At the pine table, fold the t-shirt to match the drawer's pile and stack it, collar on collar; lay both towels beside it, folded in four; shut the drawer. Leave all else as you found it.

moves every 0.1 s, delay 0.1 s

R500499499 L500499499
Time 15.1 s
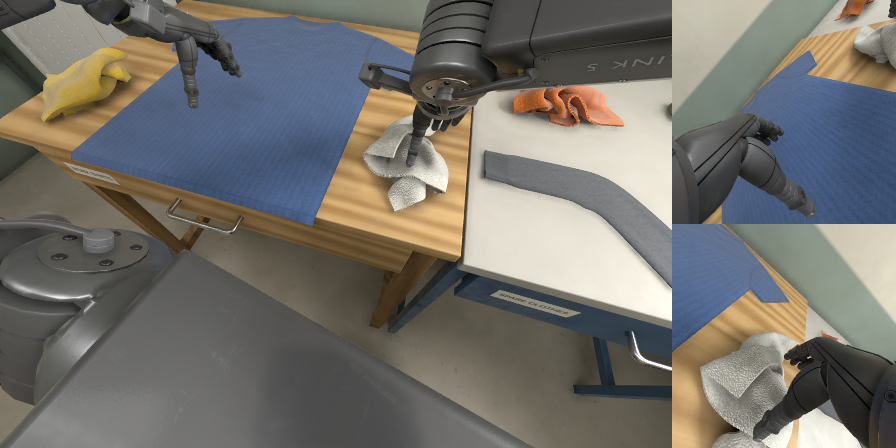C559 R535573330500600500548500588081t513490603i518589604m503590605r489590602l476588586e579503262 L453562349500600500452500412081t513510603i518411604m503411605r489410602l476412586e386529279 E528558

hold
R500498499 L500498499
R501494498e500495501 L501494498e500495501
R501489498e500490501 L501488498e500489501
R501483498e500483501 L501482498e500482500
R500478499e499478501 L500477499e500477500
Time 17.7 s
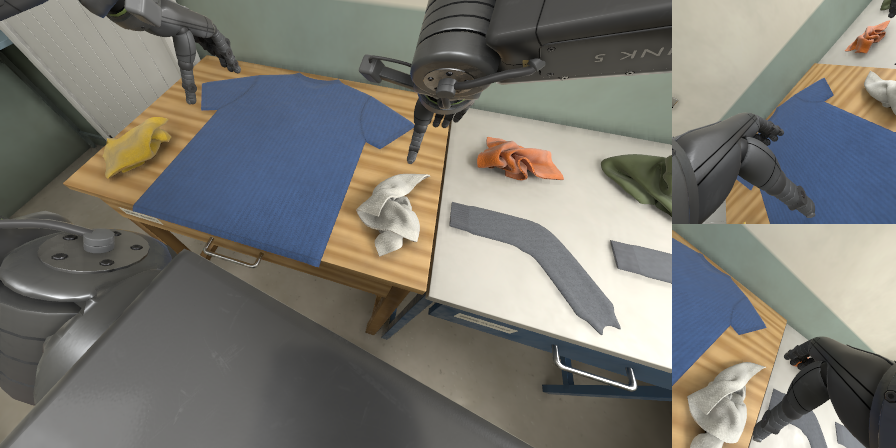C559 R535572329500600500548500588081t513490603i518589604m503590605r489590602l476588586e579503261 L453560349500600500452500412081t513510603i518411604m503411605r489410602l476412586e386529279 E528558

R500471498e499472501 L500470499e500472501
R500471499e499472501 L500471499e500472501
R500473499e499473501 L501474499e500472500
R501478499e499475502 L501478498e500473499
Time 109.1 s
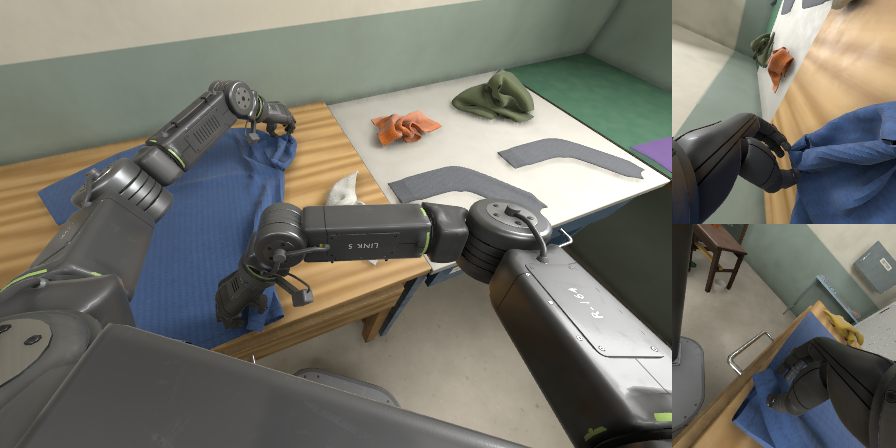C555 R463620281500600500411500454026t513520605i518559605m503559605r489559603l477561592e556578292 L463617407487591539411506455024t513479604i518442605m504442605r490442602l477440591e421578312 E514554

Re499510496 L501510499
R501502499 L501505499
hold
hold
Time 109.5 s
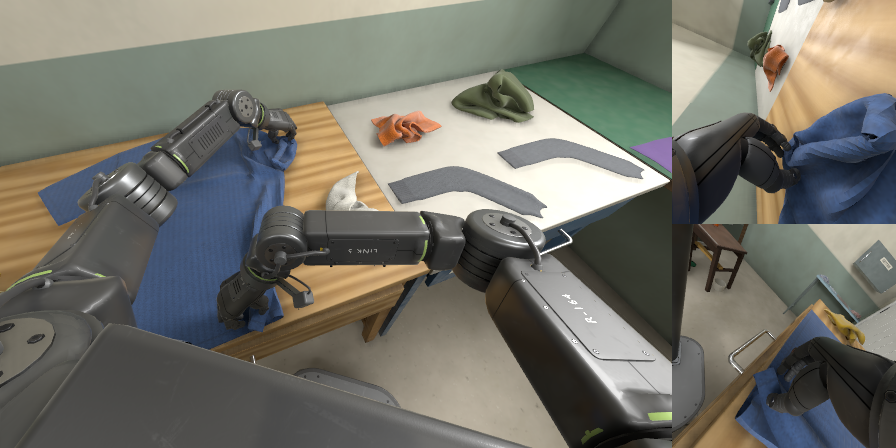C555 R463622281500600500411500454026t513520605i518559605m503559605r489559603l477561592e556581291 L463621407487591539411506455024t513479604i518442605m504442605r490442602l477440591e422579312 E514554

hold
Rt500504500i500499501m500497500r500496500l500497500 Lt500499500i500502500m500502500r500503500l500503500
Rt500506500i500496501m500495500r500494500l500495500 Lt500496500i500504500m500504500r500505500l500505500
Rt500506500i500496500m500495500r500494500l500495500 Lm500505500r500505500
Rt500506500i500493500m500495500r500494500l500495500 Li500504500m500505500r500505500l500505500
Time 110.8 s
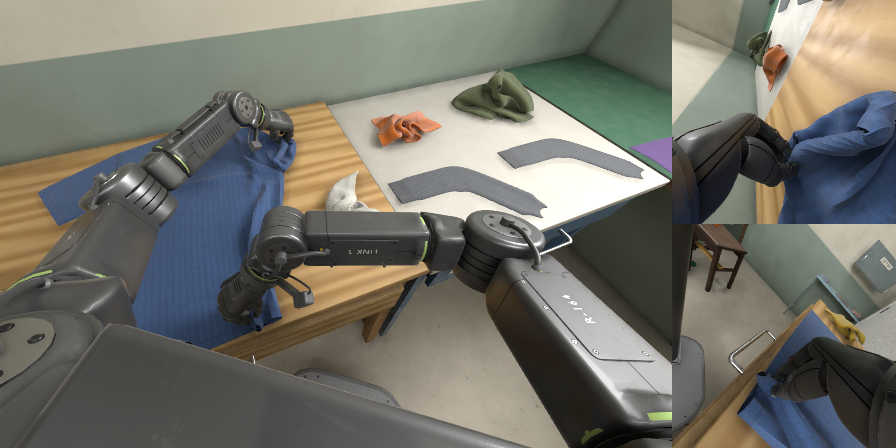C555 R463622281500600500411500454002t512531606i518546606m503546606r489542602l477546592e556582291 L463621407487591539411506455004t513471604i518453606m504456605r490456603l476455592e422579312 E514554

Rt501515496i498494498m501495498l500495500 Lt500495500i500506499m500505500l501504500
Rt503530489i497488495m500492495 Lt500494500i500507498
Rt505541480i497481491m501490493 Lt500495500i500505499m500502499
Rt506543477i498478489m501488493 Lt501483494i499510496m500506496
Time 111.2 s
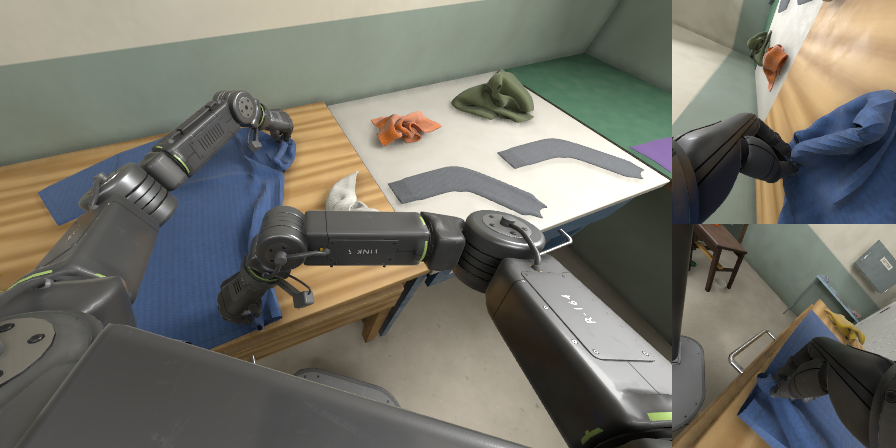C555 R463622281500600500411500454001t512531607i518545606m503544607r489539602l476541592e556582291 L463621407487591539411506455001t513471605i518456606m504459607r490461603l477459592e422579312 E514554

R500500499 Lt503470486i497516492m501510494
Lt505462479i496520490m501512494
Li496519490m502511494
hold
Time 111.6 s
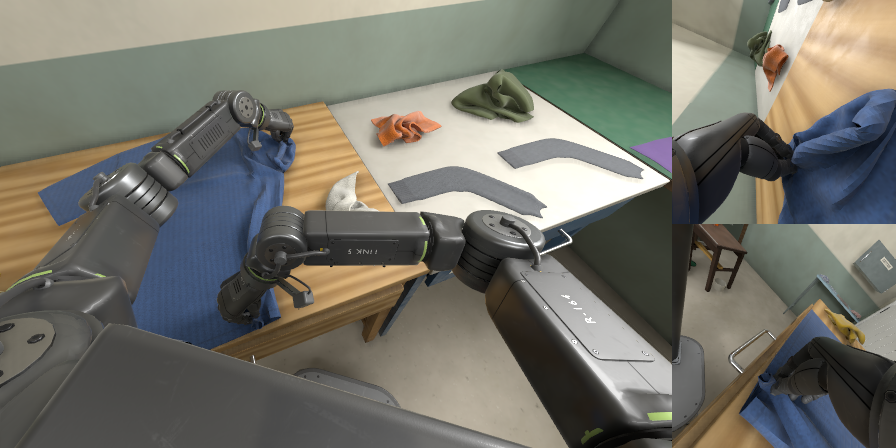C555 R463622281500600500411500454000t513533606i518545606m507546607r489539602l476540592e556582291 L463621407487591539411506455000t512469605i519459605m503460606r490461603l477460592e422579312 E514554

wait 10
R504494500 L505495500501498500500
R508488501 L509491501502495500500
R511483503 L512488502502494501500
R513481503 L514487502502493501500
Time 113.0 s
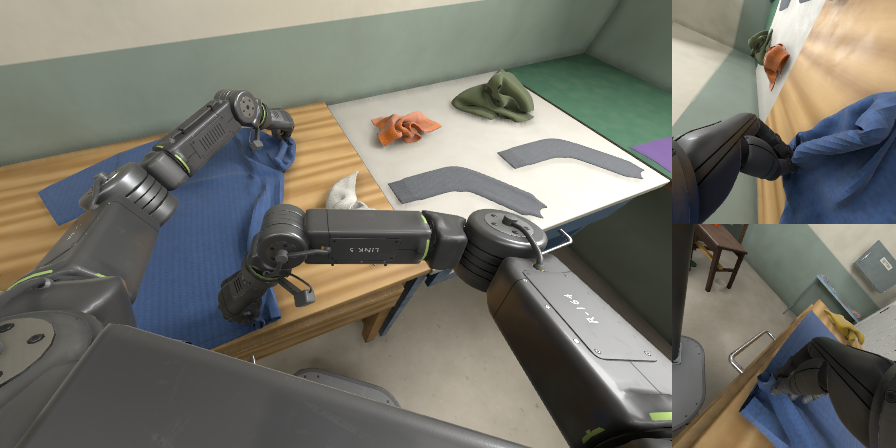C555 R464621282500600500411500454000t513533606i518545606m507546607r489539602l476540592e557581291 L464621408486591539412506453000t512469605i518459605m503460606r490461603l477460592e423579312 E514554

R513481503 L514487502502493501500
R513482503 L514488502502493501500
R513487504 L516492503501493501500
R514493504 L518496504501493501500
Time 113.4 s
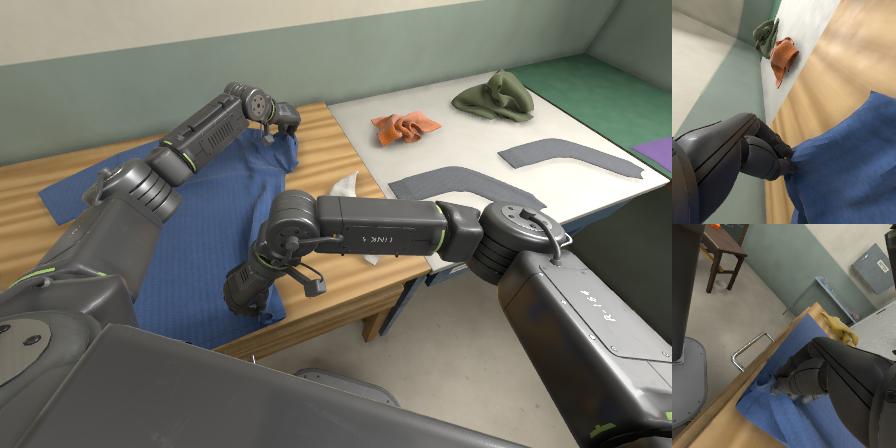C555 R467615283499600500411500454000t513533606i518545606m507546607r489539602l476540592e561578292 L468617409482590540416506447000t512469605i518459605m503460606r490461603l477460592e424578313 E514554

R514497504 L521500504501494501500
R515499504 L521502504501494501500
R515500504 L522503504501494500500
R515500504 L521502504501494500500
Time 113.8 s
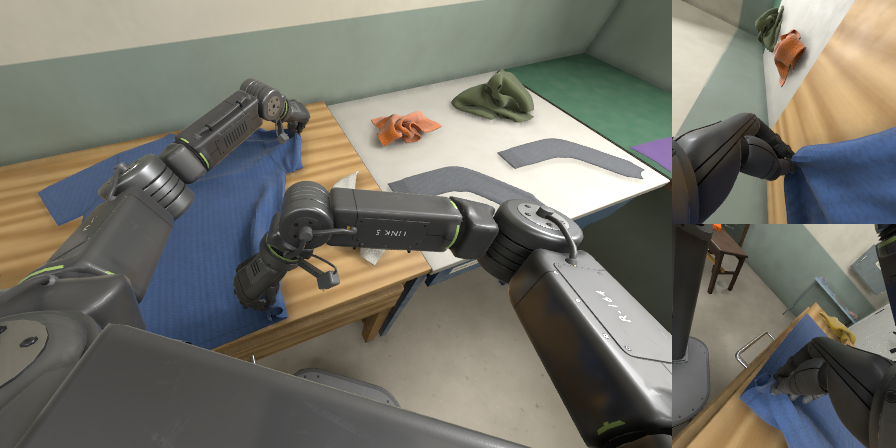C555 R472613285499600500411500454000t513533606i518545606m507546607r489539602l476540592e565577291 L474616411478589539420506441000t512469605i518459605m503460606r490461603l477460592e429578315 E514554

R514499504 L521502504501494500500
R514499504 L520502504501494501500
L515502502
hold
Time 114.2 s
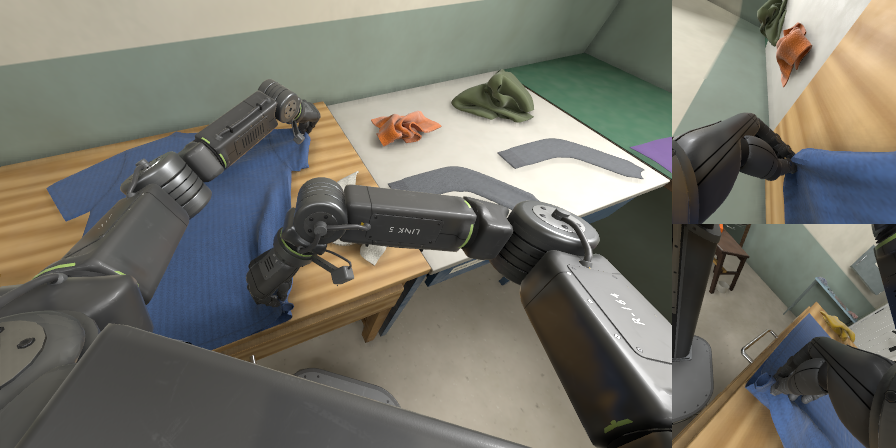C555 R476613286500600500411500454000t513533606i518545606m507546607r489539602l476540592e569577290 L480618412475589538424506435000t512469605i518459605m503460606r490461603l477460592e436578317 E514554

hold
R501500499
hold
hold
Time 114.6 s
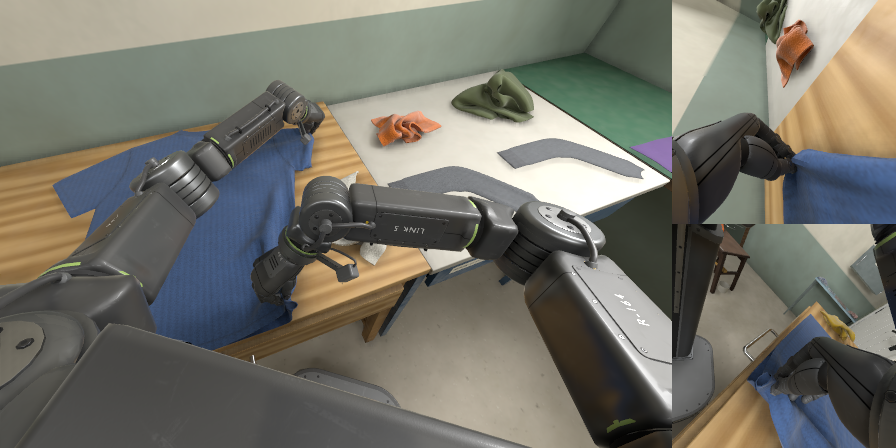C555 R478613287500600500411500454000t513533606i518545606m507546607r489539602l476540592e570577290 L482618413474589538425506434000t512469605i518459605m503460606r490461603l477460592e438578317 E514554

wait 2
L499498498
R500499498501500499500 L493494497501502499500
R500499498501500498500 L486489495501503498500e481496497
R500498498502500497500 L481485493502504498500
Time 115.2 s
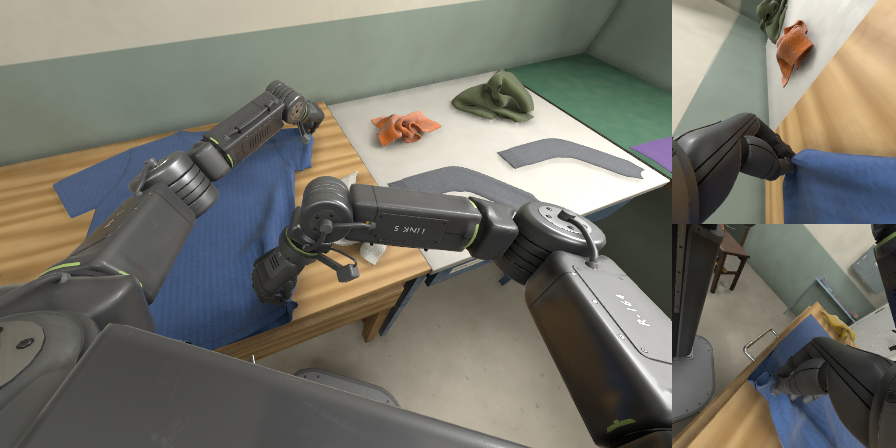C555 R478613287500600500411500454000t513533606i518545606m507546607r489539602l476540592e570577290 L482618413474589538425506434000t512469605i518459605m503460606r490461603l477460592e437578317 E514554

R500499498502500496500 L479484492502505498500
R500499497502500496500 L478484491502505498500
R501499497 L478484492502505498500
R501498497501500497500e496492503 L478484492501505498500
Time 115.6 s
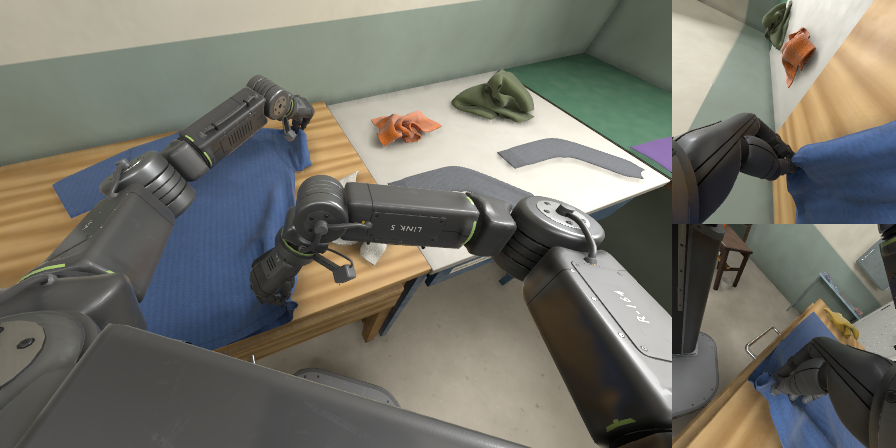C555 R478613287504600502411504455000t513533606i518545606m507546607r489539602l476540592e569575291 L475613411478588541422510438000t512469605i518459605m503460606r490461603l477460592e428577315 E514554

R500498497502500497500e497488504 L478485492501505498500
R498498497502500497500e496485505 L477489492502505498500
R497499497502500497500e495485505 L475493491502504498500
R496499497e494488504 L474497491502503498500
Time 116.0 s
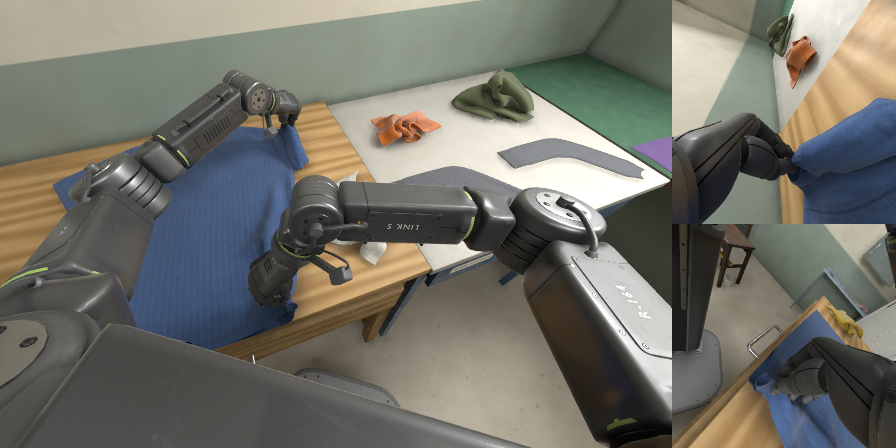C555 R477612286507600504411508455000t513533606i518545606m507546607r489539602l476540592e567572292 L468609409483588544419512443000t512469605i518459605m503460606r490461603l477460592e420576313 E514554

R495499496501500498500 L473499491502502497500
R495498496501500498500 L474499491502502497500
R495498496501500498500 L473499491502503498500
R495498496501500498500 L473499491502503498500
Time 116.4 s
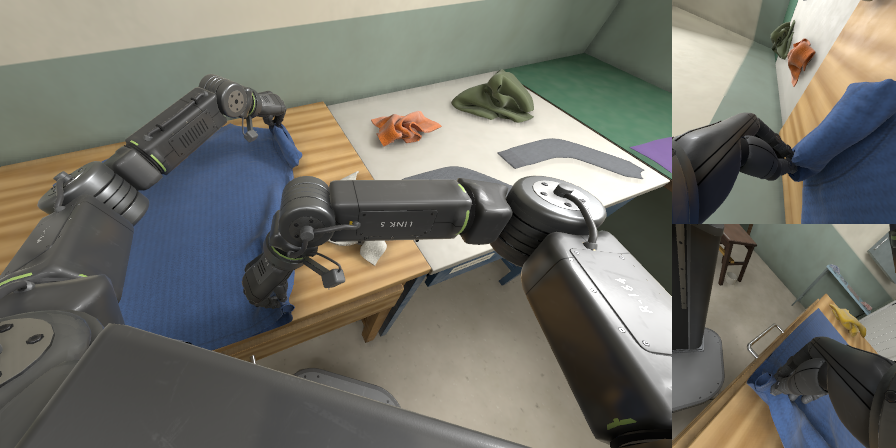C555 R476612285510599505411511455000t513533606i518545606m507546607r489539602l476540592e565569294 L459608407487588546417516446000t512469605i518459605m503460606r490461603l477460592e413576308 E514554

R495499496501500498500 L473499491501503498500
R496499497501500498500 L474499491502502498500
R496499497502500498500 L474500491502502498500
R496498496502500498500 L473499491502502497500
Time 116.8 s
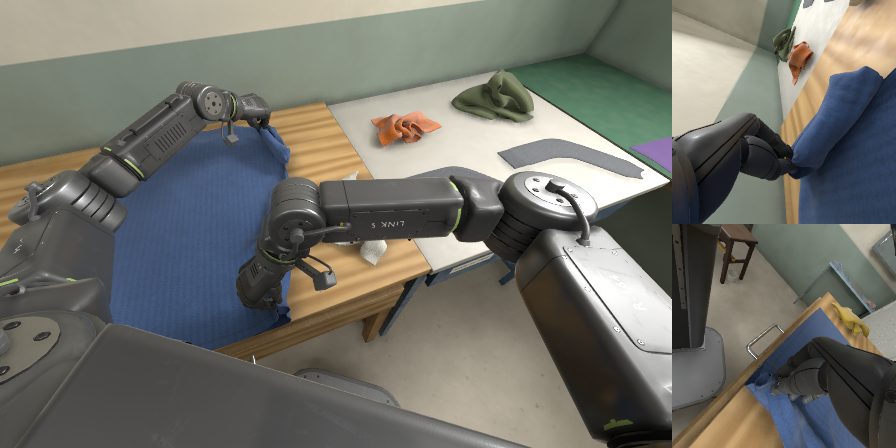C555 R474612285512599506412514455000t513533606i518545606m507546607r489539602l476540592e562567294 L450608404490587548416519449000t512468605i518459605m503460606r490461603l477460592e406576304 E514554

R495498496501500498500 L473500491501503497500
R495498496501500498500 L473499491501503498500
R495498496501500498500 L473500491502503498500
R495499496501500498500 L474499491502502498500
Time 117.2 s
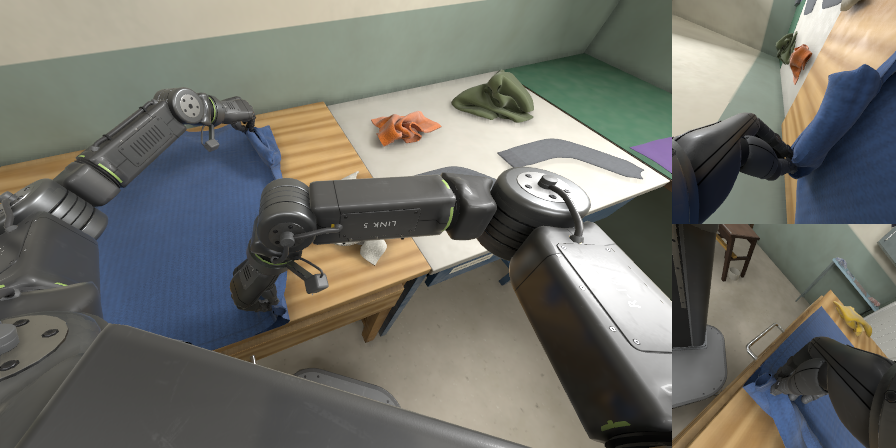C555 R473612284515599507412517455000t513533606i518545606m507546607r489539602l476540592e560566295 L441608402494586550415523452000t512468605i518459605m503460606r490461603l477460592e401576299 E514554

R495499496501500498500 L474499491502502498500
R495499496501500498500 L474499491502502498500
R496498497502500498500 L475499492502502498500
L482499494501502498500
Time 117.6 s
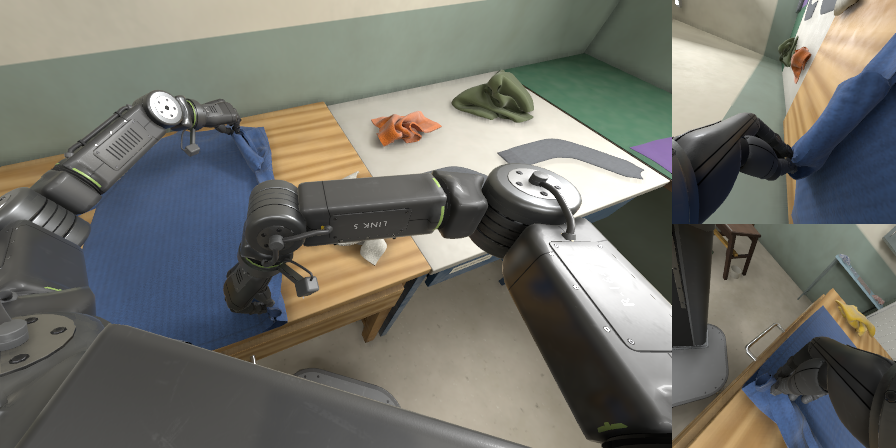C555 R471611283517598508413519455000t513533606i518545606m507546607r489539602l476540592e557565295 L433609399498585552415526455000t512468605i518459605m503460606r490461603l477460592e397576295 E514554

R499499498
hold
hold
hold
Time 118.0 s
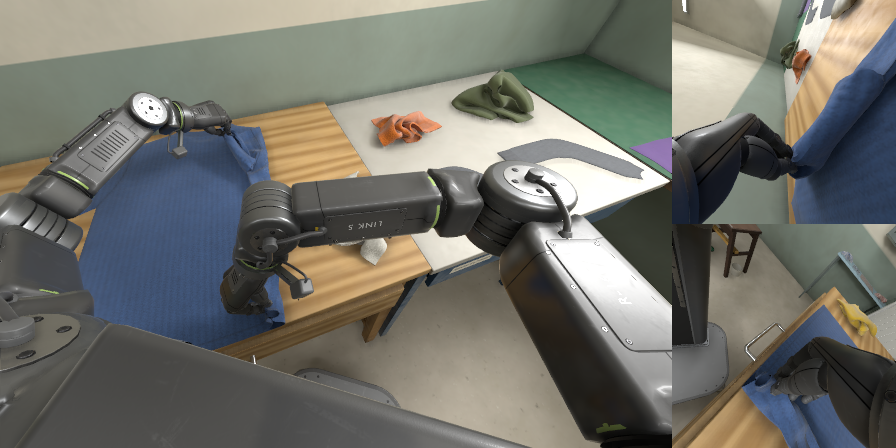C555 R470611283518598510413521456000t513533606i518545606m507546607r489539602l476540592e555564296 L428608398500585553414528456000t512468605i518459605m503460606r490461603l477460592e396576294 E514554

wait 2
R500500499 L500499498
R497501498 L493501496501501499500
R493503496499500501500 L485503495502502498500
R490505495 L479505493503502497500
